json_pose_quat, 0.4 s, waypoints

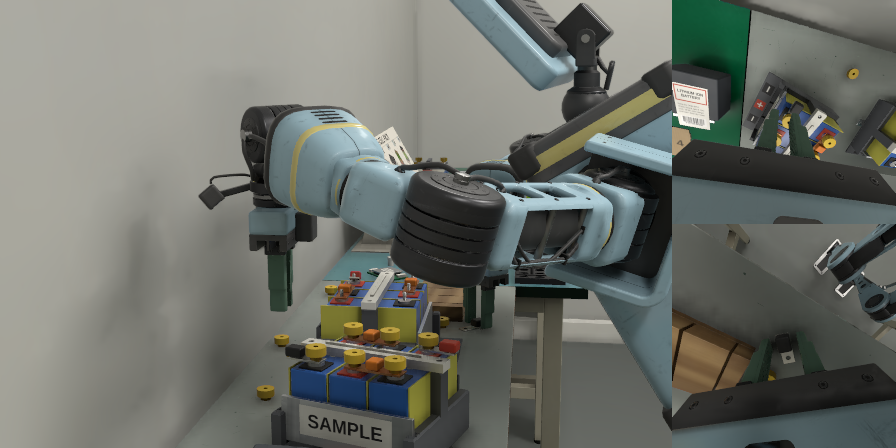R 345 -204 17, 0 0 -100, -80 60 0, 35. L 456 404 203, 0 0 -100, 18 -98 0, 16. Base. Camera -34 1432 511, 37 -91 -18, -93 -37 -2
{"right": {"position": [0.345, -0.204, 0.017], "rotation": [0.000, 0.447, -0.895, 0.000], "gripper": 0.035}, "left": {"position": [0.456, 0.404, 0.203], "rotation": [0.001, 0.996, 0.092, 0.002], "gripper": 0.016}, "base": [0.000, 0.000, 0.000]}

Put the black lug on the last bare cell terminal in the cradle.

{"right": {"position": [0.344, -0.204, 0.017], "gripper": 0.000}}
